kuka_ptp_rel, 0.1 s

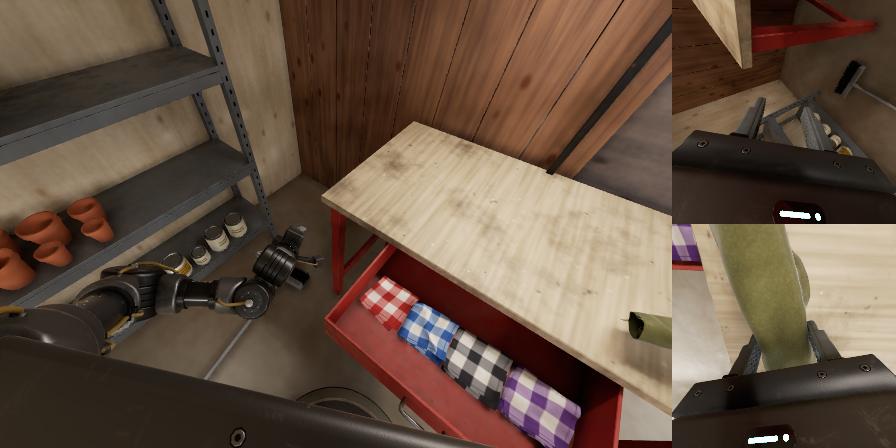R joints 101 73 -124 60 -71 14 2, 406 -727 911, 0 0 -100, 97 -24 0, 61. L joints 36 34 -86 114 63 -73 -83, 544 207 851, 80 6 -60, -59 32 -74, 50. Torso joints 768. Base. Camera 126 13 1459, 63 12 -77, 18 -98 0

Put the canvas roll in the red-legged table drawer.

R: PTP_REL {A1 -0.07, A2 -0.10, A3 -0.02, A4 -0.22, A5 0.03, A6 0.12, A7 -0.10}
R: GRIP(54.9)
